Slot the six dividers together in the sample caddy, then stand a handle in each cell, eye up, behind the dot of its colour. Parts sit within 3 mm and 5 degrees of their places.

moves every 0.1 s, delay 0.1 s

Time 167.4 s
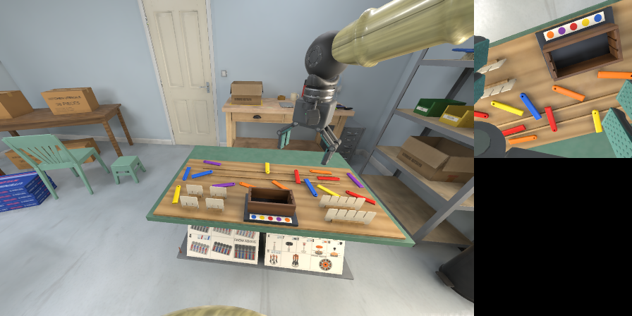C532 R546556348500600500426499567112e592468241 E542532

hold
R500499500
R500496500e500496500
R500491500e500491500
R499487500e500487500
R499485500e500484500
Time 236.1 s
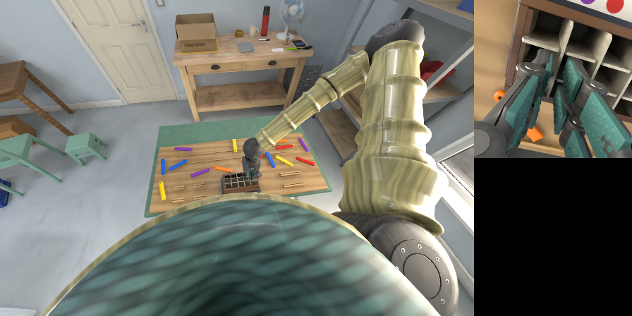C556 R514685347499600499401499487014e601547371 E485557

hold
R500494499
R500488499
R500482500
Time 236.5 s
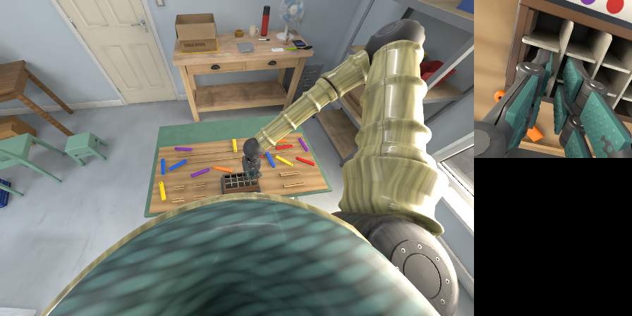C556 R515685347499600499401499487014e601546370 E485557

R501479501500500500522
R506480503500499500500
R513485507500498500500
R523498513500497500500e524495486
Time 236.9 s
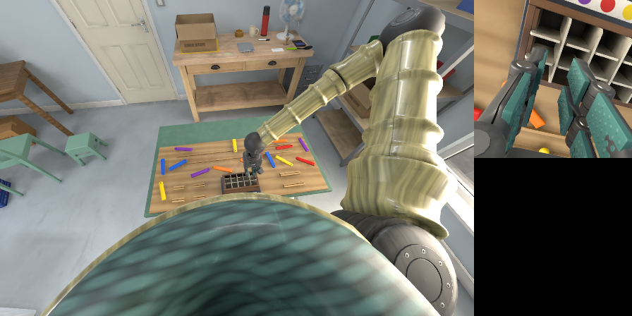C556 R516676348499600499401499486034e604539367 E485557

R532510519500496499500e528503486
R539516523500495499500e530505484
R543518526500494500500e532506481
R545519525500493500500e530506481
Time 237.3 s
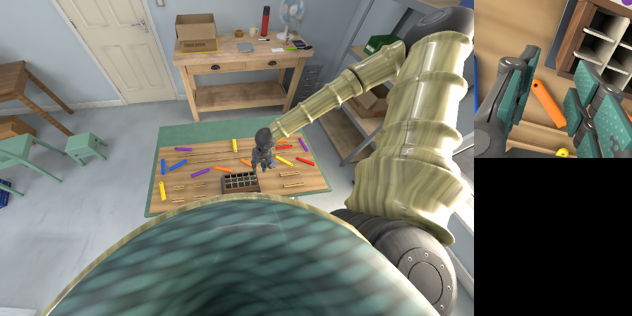C556 R529679355499600499402499480036e616539360 E485557

R544519525501494499500e527505483
R540517523501495499500e520505486
R533515520500495499500e514504490
R523510514
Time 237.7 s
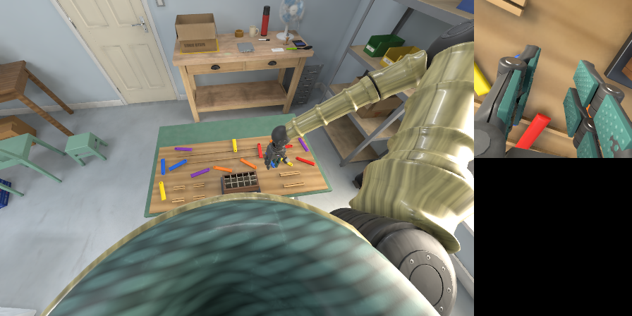C556 R548687366499600499404499471036e628541353 E485557

R514506508501498499500
R506502503
hold
R499499500500500500500
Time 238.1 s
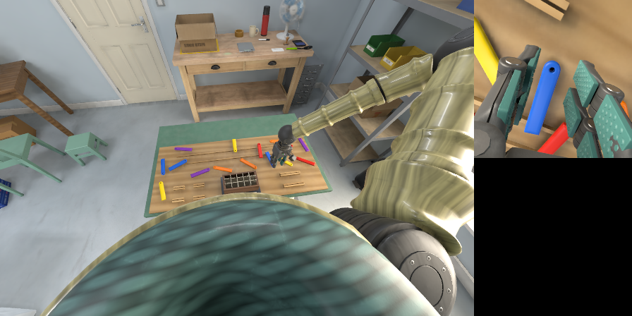C556 R555691370499600500405499468036e631542350 E485557

hold
hold
hold
hold
hold
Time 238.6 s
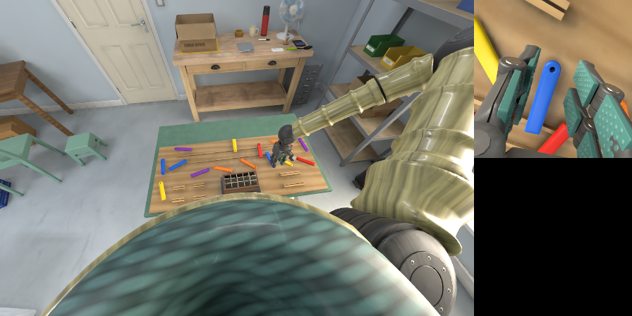C556 R555691370499600500405499468036e631542350 E485557

R498499500
hold
hold
hold
R499505499
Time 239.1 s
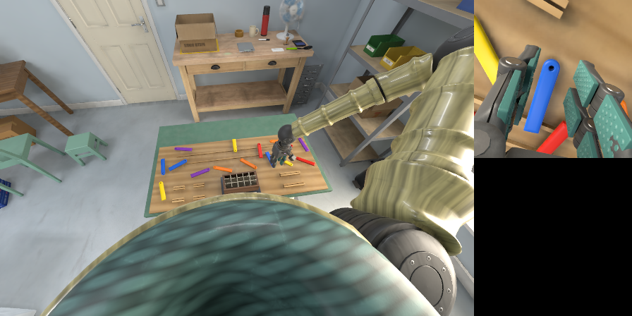C556 R555690371499600500405499468036e631542351 E485557

R499511499500501500500
R499520500
R499526500e492518511
R499526499e493519510
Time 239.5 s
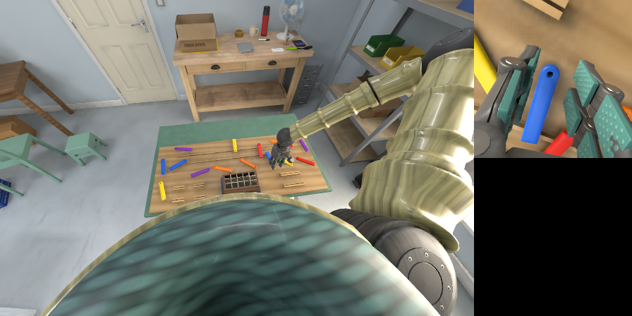C556 R554697371500600499405499468036e629545353 E485557

R500520499
R500511500
hold
hold
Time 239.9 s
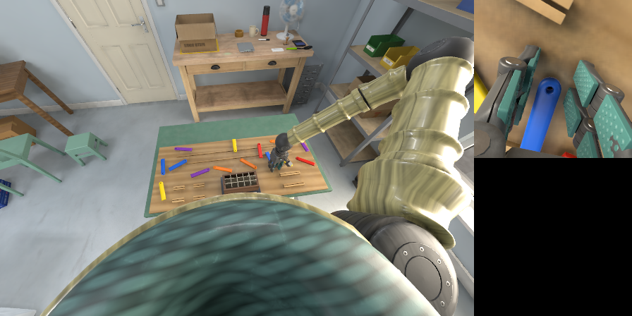C556 R554704370500600500405499468036e626551357 E485557

R499501500500500500490
R499501500500500500490
R499501500500500500490
R499501499500500500474
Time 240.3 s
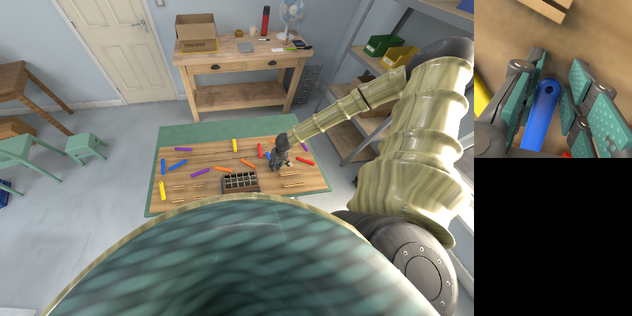C556 R554704370500600500405499468025e626551357 E485557

hold
hold
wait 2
R500495499
R500487499
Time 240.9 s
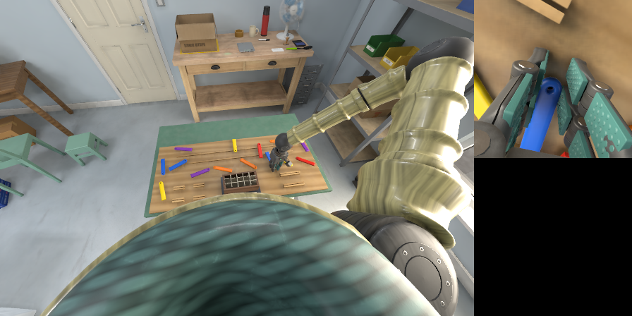C556 R554704370500600500405499468021e626551357 E485557

R497475499498501500500
R492466498495501499500e501478494
R481467497489501498500e485479505
R470472495482502497500e475488515
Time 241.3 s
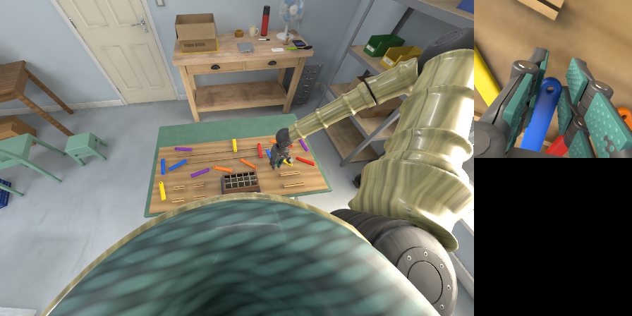C556 R553695370500600497405499469021e627544354 E485557

R459476494476503496500e469503522
R453476492472503496500e464512526
R450475490469504496500e459516528
R446472489468504496500e453520529
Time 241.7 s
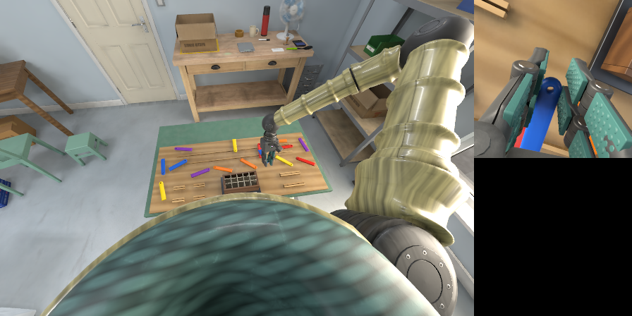C556 R538683367505594465404495474021e615543362 E485557

R444472489467503495500e448523529
R444472490467503494500e445526527
R445472491468503493500e446529523
R446472490468503493500e445533520
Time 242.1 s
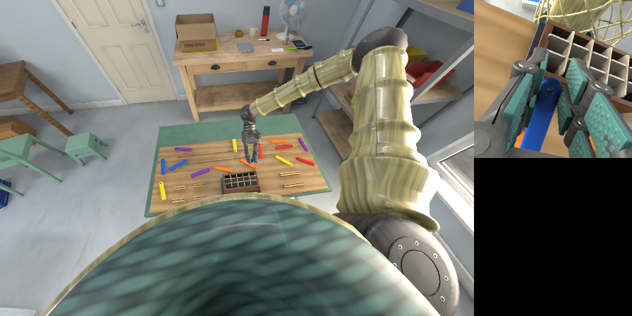C556 R515671363509566426402493482021e593552374 E485557

R448472489467502493500e447535516
R450473488467502493500e450537512
R460479482470501493500e461536508
R472484475473501494500e473531504
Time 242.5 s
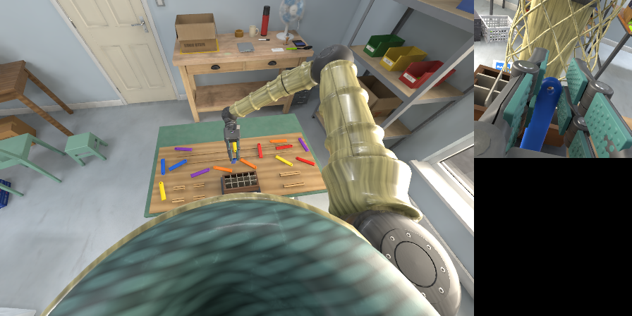C556 R493659359511524404401497488021e570565381 E485557

R486490475480501496500e487521501
R496496479487500497500e496516500
R500498488493500498500
R499500496
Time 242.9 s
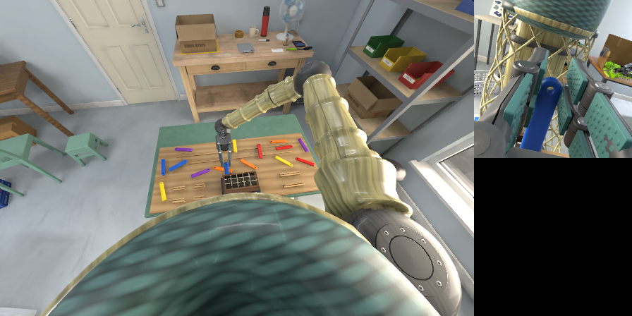C556 R485655350512494401401500488021e563576383 E485557

hold
hold
hold
hold
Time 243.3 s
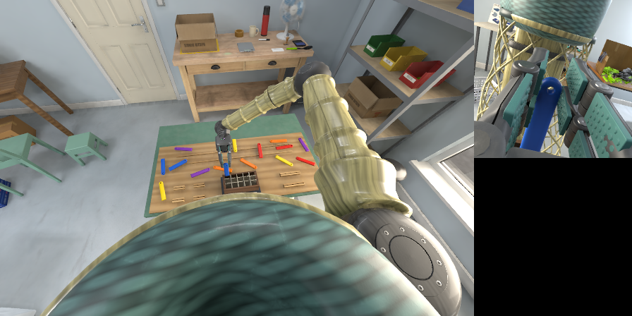C556 R485654349511491401401500489021e563576383 E485557

R501500500
R501501500
hold
R500500499
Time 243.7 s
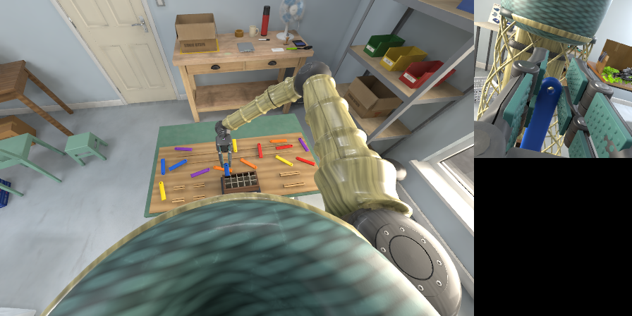C556 R486654349511492401401500489021e563576383 E485557

hold
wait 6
R501500494
R502500487
R503501478501500500500
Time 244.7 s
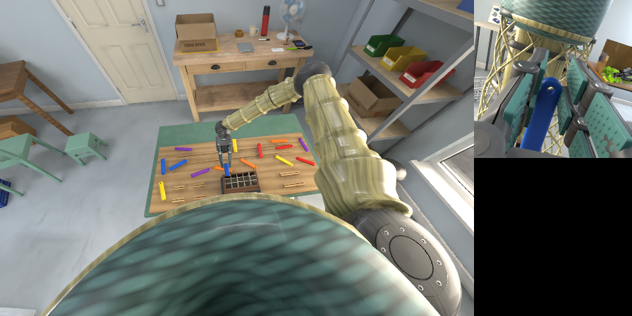C556 R486654348511492401401500489021e563576382 E485557

R504503474
R503510479e504507499
R501518487e500515499
R500528494e492518500
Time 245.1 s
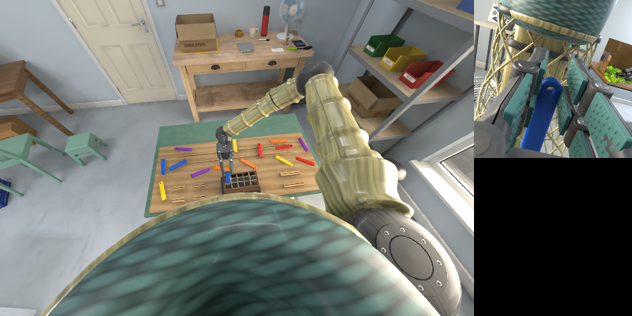C556 R487657338511492401401500488021e565577382 E485557

R499533498e489522500
R499531500e490522499
R500527500e493521498
R500522499
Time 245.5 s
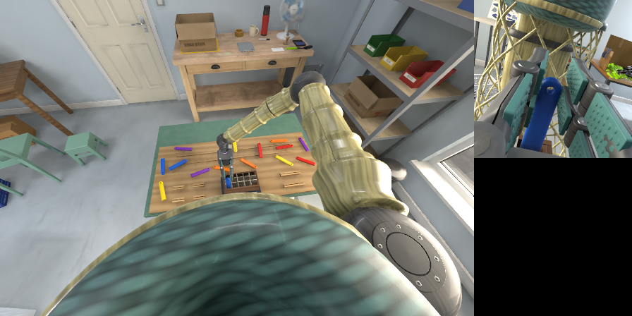C556 R487669337511492401401500489021e561585382 E485557

R500515499
R500508500
R500503500
hold
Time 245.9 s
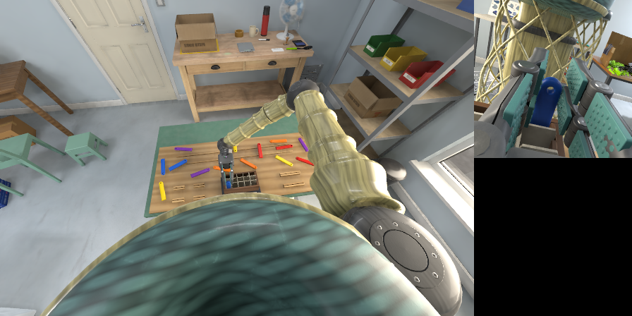C556 R487677336511492401401500489021e559591381 E485557

hold
R499501500501499500510
R499501500501499500505
hold
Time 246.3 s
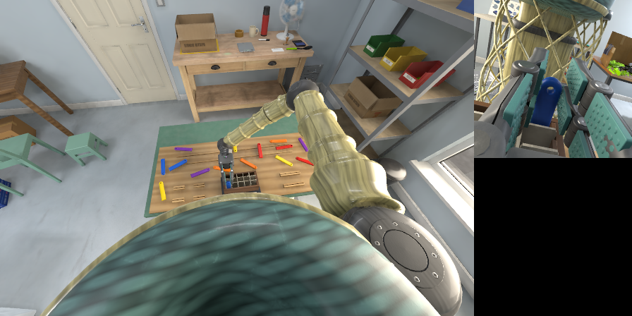C556 R487677337512492401401500488021e559591381 E485557

R500499499
hold
hold
hold
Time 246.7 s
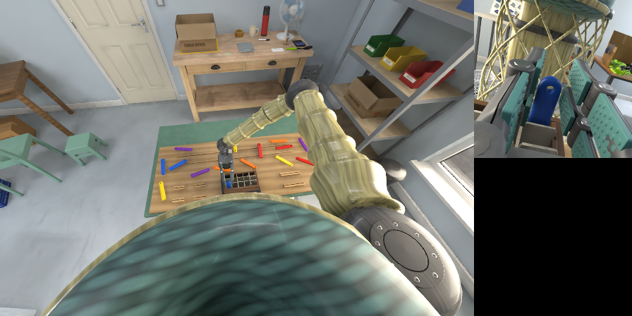C556 R487677336512493401401500488026e559591381 E485557

hold
R500500500
hold
R500496500
R500490500
R500482500
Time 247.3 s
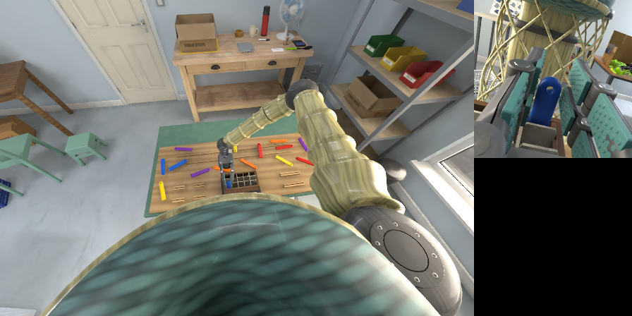C556 R487676336512493401401500488026e559590381 E485557

R500475500
R500477503502500500510e510482501
R501488510507501501500
R503502520515500502500
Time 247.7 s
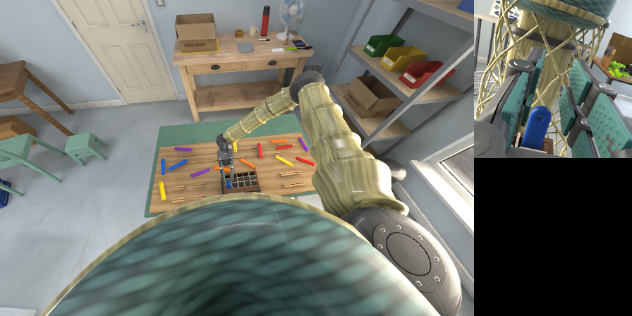C556 R488667337512495401401500488031e562583382 E485557

R504511533525500503500
R506517543534500504500e508459500
R507520549539500504500e511455498
R508521554543500505500e511451496
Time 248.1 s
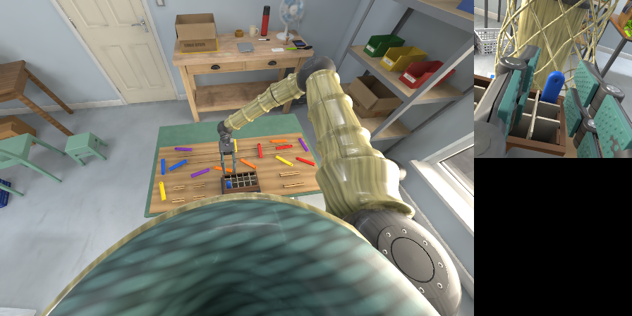C556 R490672350511529405401500488036e565570382 E485557

R508521555544500505500e509451494
R508520556544501505500e507451492
R508520556543501505500e501452491
R507518553541500504500e490455492
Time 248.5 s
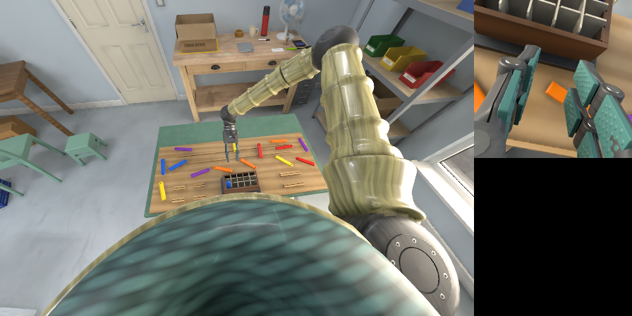C556 R493681374507580441401501490036e569550380 E485557

R506515548537500504500e476459493
R504511537529500504500e470464493
R503507524520500503500e471473494
R502504512511500501500e478485497
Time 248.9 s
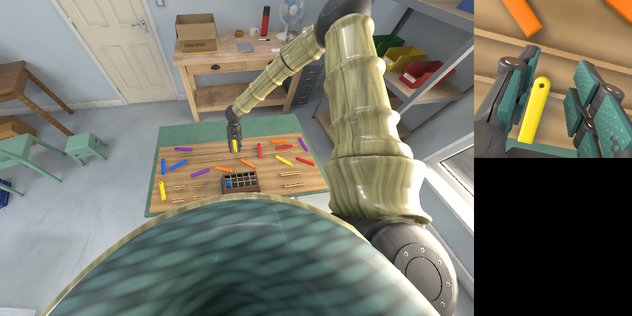C556 R496688395500599489401499490036e562533377 E485557

Re489494499
hold
R500501499501501500500
hold
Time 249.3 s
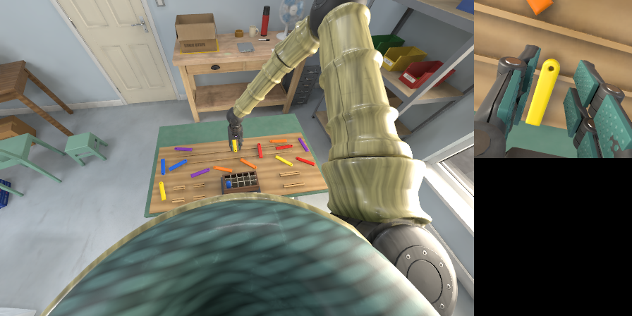C556 R496689398499600499401499490036e557529376 E485557

R499500499500500500500
R500502500
R500507500
R500515500
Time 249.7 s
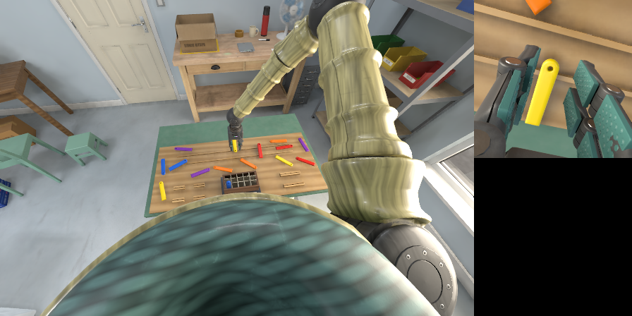C556 R496689398499600500400499490036e556529376 E485557

R500524499e491518506
R499527499e490520506
R500524500e490518505
R500515500e494511503
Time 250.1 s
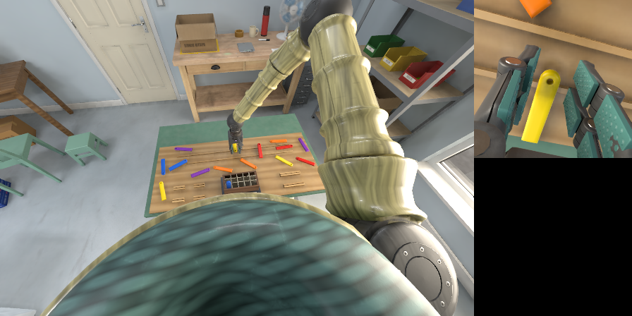C556 R496698398499600499400499490036e553536378 E485557

R500506500e497504501
R499502500e499503501
hold
hold
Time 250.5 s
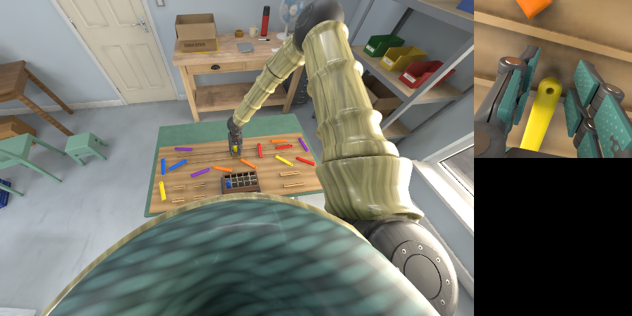C556 R496702398500600500400500490036e551539380 E485557

R500502500500500500500
R500502500500500500490
R500502500500500500490
R500502500499500500490
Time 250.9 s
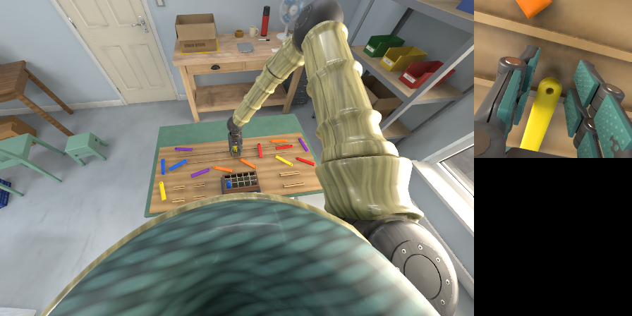C556 R496702398500600500400500491035e550539379 E485557

R499502500499500500490
R499502500500500500490
R499502500500500500490
R499502500499500500490
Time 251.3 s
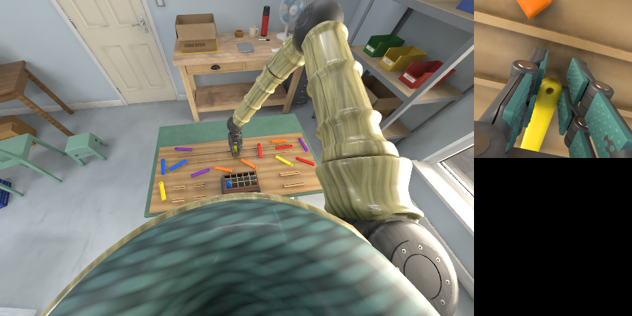C556 R496702398500600500400500491021e550539379 E485557

R499502500499500500490
R499502500500500500500
hold
hold
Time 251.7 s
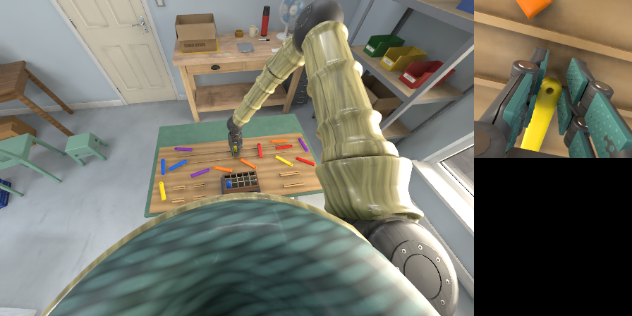C556 R496702398500600500400500491021e550539379 E485557

R499495500
R499487499
R499474497497500500500e519487496
R500465493494500499500e530488495
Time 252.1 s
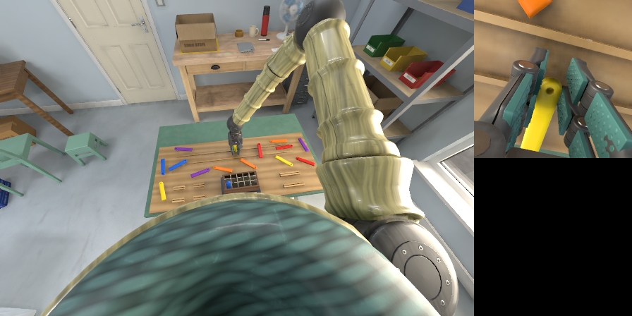C556 R496700398500600500400500491021e551537378 E485557

R501464485486499498500e539499497
R499466476477499497500e541514500
R498467466467499496500
R497464459461498496500
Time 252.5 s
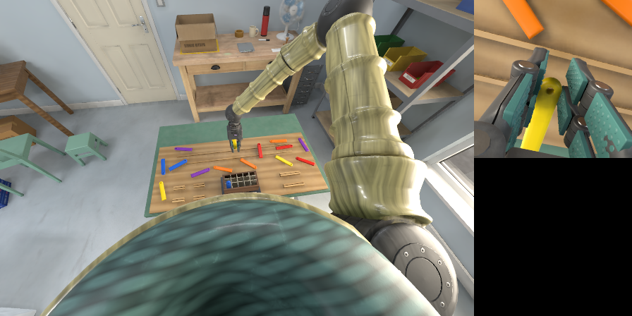C556 R496685392502598480401501490021e566535377 E485557

R496461457458498497500e512534506
R496459456457499497500e503536507
R497461457457499496500e496535507
R497464458458499496500e493537507
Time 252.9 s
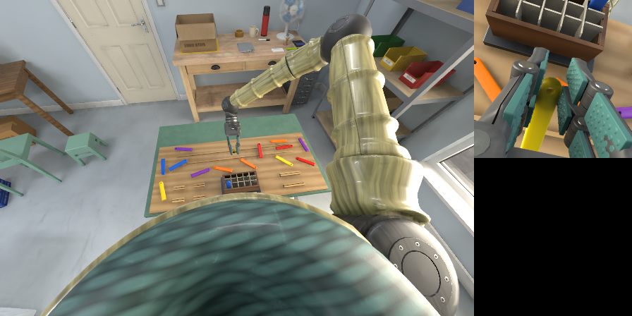C556 R495668374508571430401499488021e572547379 E485557

R499471457461499497500e496535505
R501478456466499498500e500532503
R502488466476500498500e500526502
R502495477485500498500e501519501
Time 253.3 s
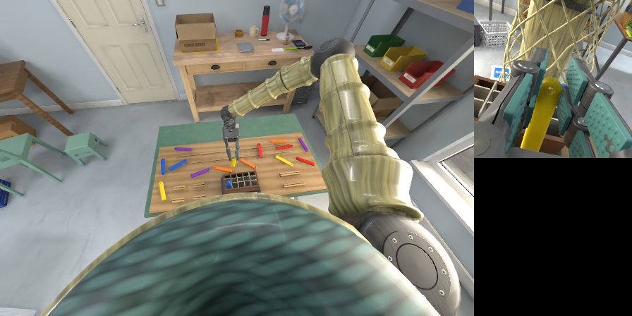C556 R495655355512523403401496487021e571561381 E485557

R501499489492500499500e499512501
hold
hold
hold
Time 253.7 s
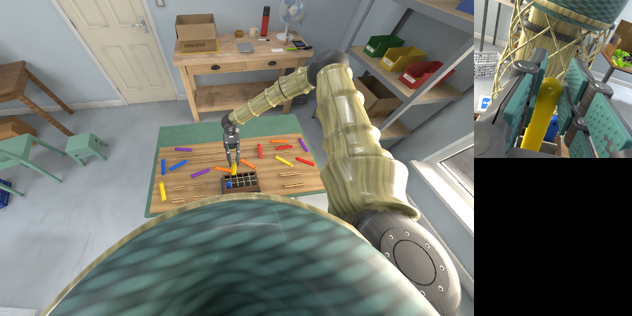C556 R495655350512508401401496488021e571567381 E485557

R501500493
R502500486501500500500
R503500478
R503502473501500499500
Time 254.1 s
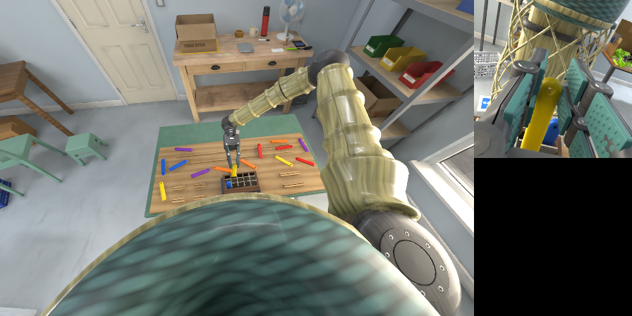C556 R496655347512509401401496488021e572566381 E485557

R503510477e505505499
R502518486
R501527495
R500532499
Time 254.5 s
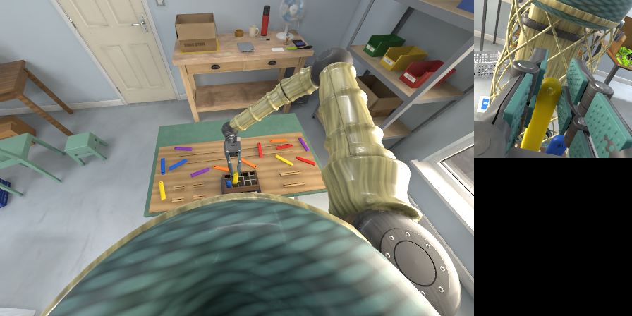C556 R497657337512509401401497488021e573566381 E485557

R500532499e493523501
R500528499e495522500
R500522500
R499516500
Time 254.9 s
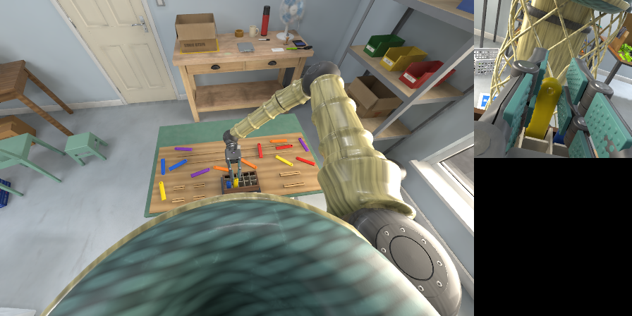C556 R497672337512509401401497488021e569578382 E485557

R499509500
hold
hold
R500500499500500500510
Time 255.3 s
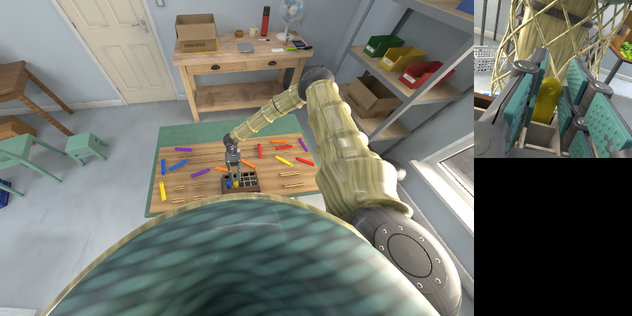C556 R497677337512509401401497488021e568581382 E485557

R500501500500500500505
hold
hold
R499499499
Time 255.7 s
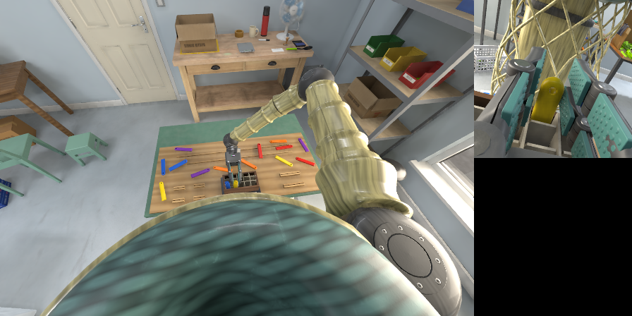C556 R497677337512509401401497488026e568581382 E485557

hold
hold
hold
R500493500
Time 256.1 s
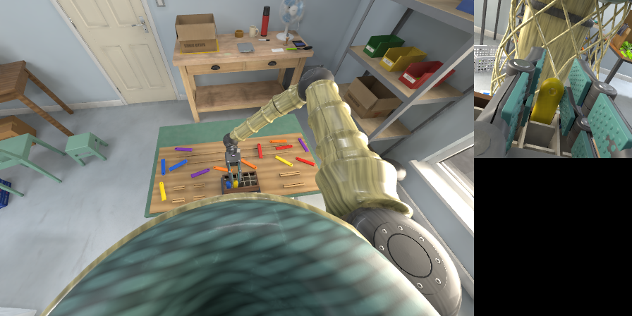C556 R497677337512509401401497488026e567581382 E485557

R500486500
R500478500
R501474500500500500510e511482499
R506481504502500503500
